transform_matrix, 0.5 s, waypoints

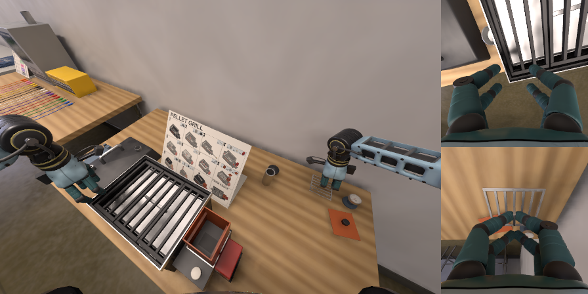R 434 -430 119, -12 -22 -97, 87 -50 1, 0, tips 19 -7 131, 19 7 131, -19 5 130, -19 -5 130. L 352 389 241, 0 0 -100, -72 -70 0, 44, tips 19 30 131, 19 -30 131, -19 -30 131, -19 30 131. Base. Head 0 47. Camera 132 0 662, 68 0 -73, 0 -100 0
right matrix: 0.486 0.866 -0.117 0.434 0.837 -0.500 -0.222 -0.430 -0.251 0.010 -0.968 0.119; gripper: 0.000; thumb: 0.019 -0.007 0.131; index: 0.019 0.007 0.131; middle: -0.019 0.005 0.130; ring: -0.019 -0.005 0.130
left matrix: 0.696 -0.718 0.000 0.352 -0.718 -0.696 -0.003 0.389 0.002 0.002 -1.000 0.241; gripper: 0.044; thumb: 0.019 0.030 0.131; index: 0.019 -0.030 0.131; middle: -0.019 -0.030 0.131; ring: -0.019 0.030 0.131
base: 0.000 0.000 0.000
head: 0.001 0.820

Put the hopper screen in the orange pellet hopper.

right matrix: 0.486 0.864 -0.129 0.356 0.836 -0.503 -0.218 -0.252 -0.254 -0.002 -0.967 0.202; thumb: 0.019 0.009 0.123; index: 0.019 -0.016 0.118; middle: -0.019 -0.015 0.118; ring: -0.019 0.015 0.118
left matrix: 0.696 -0.718 0.001 0.352 -0.718 -0.696 -0.004 0.389 0.004 0.002 -1.000 0.240
